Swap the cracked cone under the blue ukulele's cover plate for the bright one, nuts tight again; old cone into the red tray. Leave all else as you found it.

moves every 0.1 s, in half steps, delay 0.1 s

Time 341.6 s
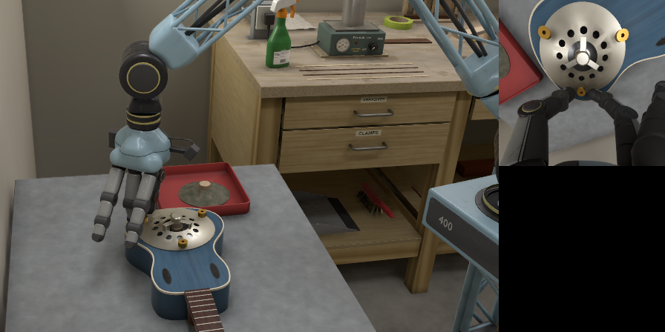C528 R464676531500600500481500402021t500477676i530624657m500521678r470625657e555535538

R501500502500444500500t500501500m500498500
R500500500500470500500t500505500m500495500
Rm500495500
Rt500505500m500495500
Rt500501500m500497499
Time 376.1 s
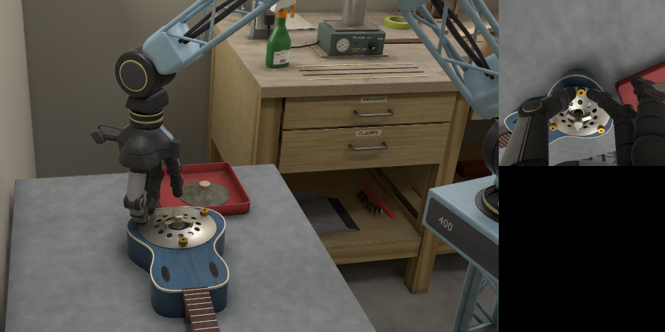C528 R465676534500600500520500598018t500477675i530595676m500519678r470595677e551538498

hold
Rt500504500m500496500
R500500500t500499500m500499500
R500500500500500500500t500503499i500498502m500493498r500498502
Rt500507497i500494505m500487495r500494505
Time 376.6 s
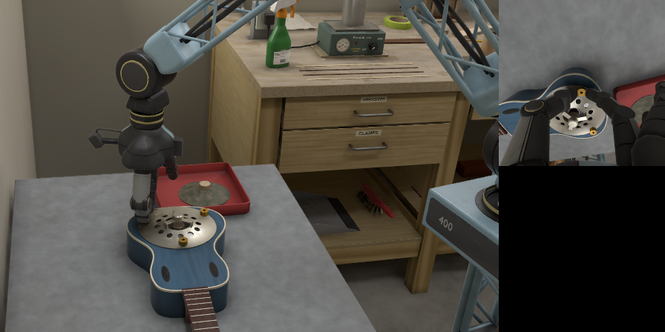C528 R465676533500600500508500600013t500480676i530624657m500516678r470624657e552537500

Rt500510496i500493506m500485493r500493506
Ri500492506r500492506
Rt500510497i500492506m500485494r500492506
R500500500500502500500i500492506r500492506
R500500500500518500500i500492505r500492505
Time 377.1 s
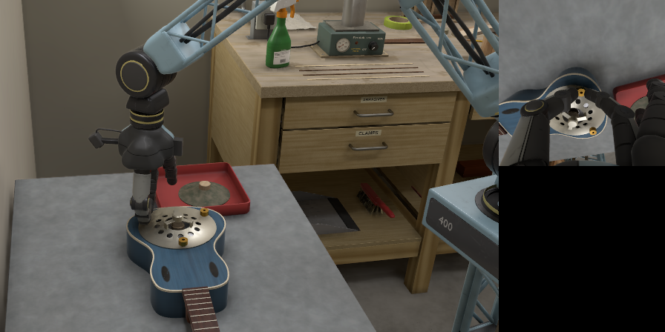C528 R465676534500600500508500600009t500481675i530614665m500514677r470614665e552537500

R500502500500534500500i500492505r500492505
R500502500500546500500i500492505r500492505
R500502500500550500500i500492505r500492505
R500504500500552500500i500492504r500492504
R500504500499554498500
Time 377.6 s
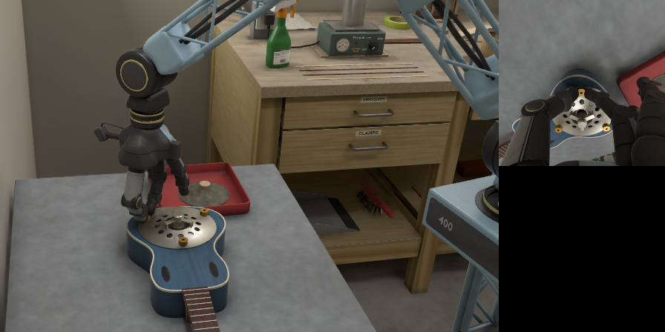C528 R465676534500600500541500591009t500482675i530602673m500514677r470602673e551538496

R500504500499554498500i500495502r500495502
R500504500500552500500t500507497i500497502m500487495
R500504500500534500500t500505498i500500501m500490496r500500501
Rt500503499i500506497m500494498r500506497
Ri500509495r500509495
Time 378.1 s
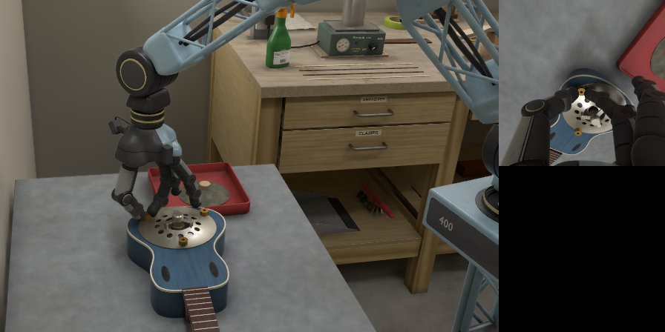C528 R465676533500600500573500569009t500482675i530597676m500514677r470597675e551540491

Ri500510494r500510494
Rt500502499i500505497m500495498r500506497
Rt500501500i500498501m500498500r500498501
R501502502t500499500i500494504m500501500r500493504
hold
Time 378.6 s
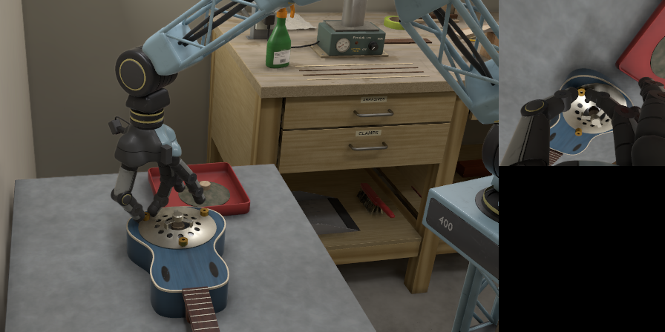C528 R465676533500600500573500569011t500481675i530604671m500516678r470605671e550541490

R501504502502496499500t500499500
R498502501502476499500t500499500m500501500
R498502501500452500500t500497500i500499500m500503500
R499502502500426500500m500503500
R501500502500414500500
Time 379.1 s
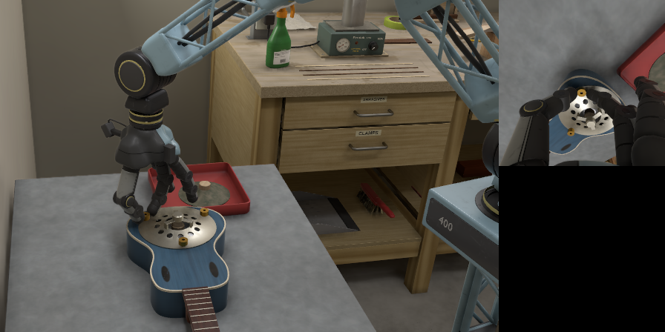C528 R465676534500600500555500584016t500479675i530600675m500518678r470600674e551540492

R500500500501424502500m500501500
R500500500501446502500t500501500i500525483m500499500r500525483
R500500500500472500500t500504500m500496500
hold
Rt500504500m500496500
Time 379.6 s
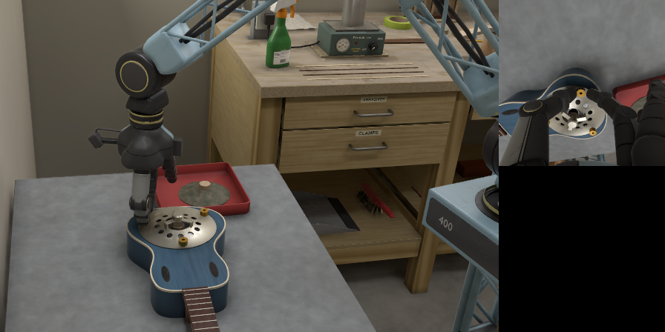C528 R465676534500600500508500600015t500479676i530621660m500518678r470621660e552538500

R500500500500500500500t500501500m500497499r500501499
Rt500505498i500497502m500491496r500497503
Rt500509496i500493506m500486493r500492506
Ri500493506r500492507
Rt500510497i500492506m500486495r500490507
Ri500492506r500494504
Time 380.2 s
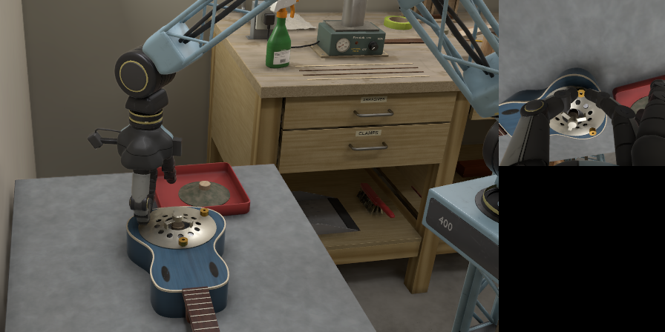C528 R465676534500600500508500600010t500481675i530619662m500515677r470615665e551538500

R500500500500502500500t500509497i500492506r500496503
R500502500500518500500i500492505
R500502500500534500500
R502502499500546500500
R502502499500550500500i500495503r500499500
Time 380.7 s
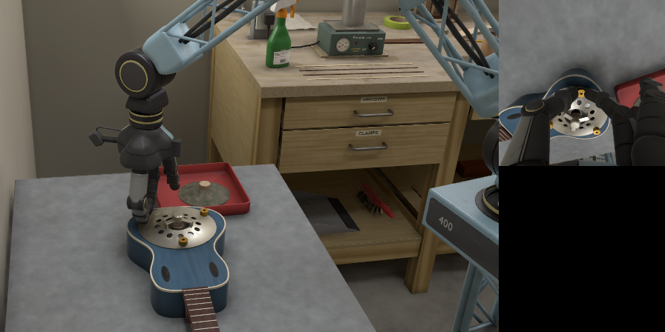C528 R465676534500600500520500598010t500482675i530606671m500515677r470608670e551538498

R500502500500552500500t500510497i500494503r500499500
R500504500499554498500
R500504500499554498500m500486495r500495503
R500504500500550500500t500509496i500497501r500493504
R500504500500532500500i500496501m500487495
